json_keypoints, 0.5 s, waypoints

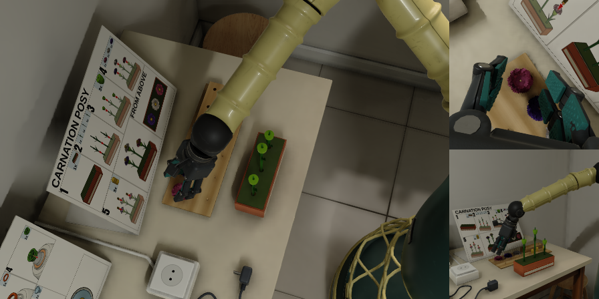R 754 43 74, 33 27 -90, 64 -77 1, 57. Base. Camera 451 449 1382, 16 -37 -92, -95 -30 -4
{"arm": {"points": [714.3, 10.6, 182.7, 729.1, 72.8, 74.1, 778.9, 13.5, 74.5]}, "base": [0.0, 0.0, 0.000]}

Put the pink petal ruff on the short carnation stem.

{"arm": {"points": [726.9, 20.7, 150.4, 740.1, 83.2, 41.7, 790.5, 24.4, 41.6]}, "base": [-0.2, 0.0, 0.000]}
